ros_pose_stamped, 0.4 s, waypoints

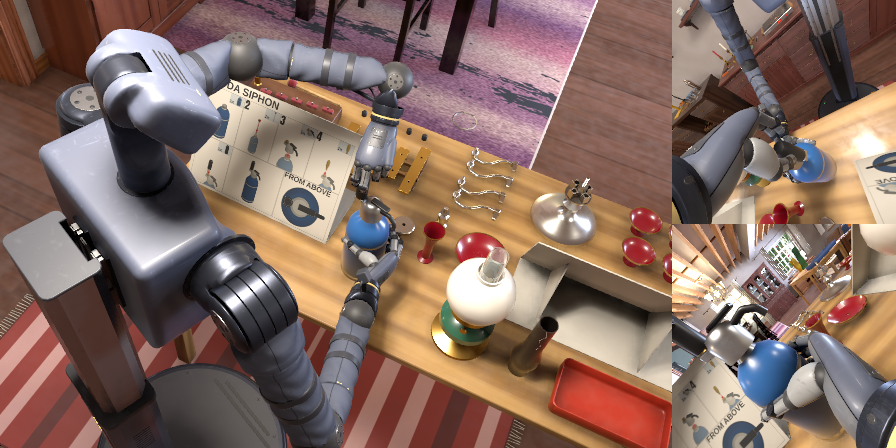R 520 -55 143, 37 92 -13, 93 -37 1, 94, tips 16 -11 123, 21 98 125, 4 98 125, -12 96 122, -27 93 108. L 515 -10 308, 0 0 -100, 85 53 0, 18, tips 16 -30 124, 24 -62 125, 5 -64 125, -11 -43 56, -22 -42 51. Base. Camera -195 -606 1392, 43 40 -81, 75 -65 8
right_pose: {position: {x: 0.5199, y: -0.0552, z: 0.1432}, orientation: {x: -0.621, y: -0.423, z: -0.548, w: 0.368}}
right_gripper: {position: 0.0938}
right_thumb: {thumb_x: 0.0155, thumb_y: -0.0113, thumb_z: 0.1233}
right_index: {index_x: 0.0212, index_y: 0.0975, index_z: 0.1253}
right_middle: {middle_x: 0.0041, middle_y: 0.0975, middle_z: 0.1254}
right_ring: {ring_x: -0.0124, ring_y: 0.0965, ring_z: 0.1218}
right_little: {little_x: -0.0273, little_y: 0.0928, little_z: 0.1079}
left_pose: {position: {x: 0.5146, y: -0.0099, z: 0.3078}, orientation: {x: 0.485, y: 0.875, z: -0.001, w: 0.002}}
left_gripper: {position: 0.0177}
left_thumb: {thumb_x: 0.0156, thumb_y: -0.0302, thumb_z: 0.1236}
left_index: {index_x: 0.0236, index_y: -0.0617, index_z: 0.1248}
left_middle: {middle_x: 0.0055, middle_y: -0.0642, middle_z: 0.1247}
left_ring: {ring_x: -0.0106, ring_y: -0.0426, ring_z: 0.0558}
left_little: {little_x: -0.0219, little_y: -0.0416, little_z: 0.0509}
base: {forward: 0.0000, left: 0.0000, turn_left: 0.000}

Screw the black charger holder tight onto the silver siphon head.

right_pose: {position: {x: 0.5185, y: -0.0558, z: 0.1373}, orientation: {x: -0.623, y: -0.424, z: -0.543, w: 0.371}}
right_gripper: {position: 0.0793}
right_thumb: {thumb_x: 0.0114, thumb_y: 0.0168, thumb_z: 0.1273}
right_index: {index_x: 0.0200, index_y: 0.0784, index_z: 0.1265}
right_middle: {middle_x: 0.0041, middle_y: 0.0871, middle_z: 0.1253}
right_ring: {ring_x: -0.0120, ring_y: 0.0919, ring_z: 0.1226}
right_little: {little_x: -0.0263, little_y: 0.0905, little_z: 0.1090}
left_pose: {position: {x: 0.5168, y: -0.0117, z: 0.3079}, orientation: {x: 0.799, y: 0.602, z: 0.000, w: -0.001}}
left_gripper: {position: 0.0028}
left_thumb: {thumb_x: 0.0145, thumb_y: -0.0494, thumb_z: 0.1167}
left_index: {index_x: 0.0224, index_y: -0.0520, index_z: 0.1217}
left_middle: {middle_x: 0.0055, middle_y: -0.0525, middle_z: 0.1197}
left_ring: {ring_x: -0.0108, ring_y: -0.0428, ring_z: 0.0554}
left_little: {little_x: -0.0215, little_y: -0.0416, little_z: 0.0509}
base: {forward: 0.0000, left: 0.0000, turn_left: -0.001}
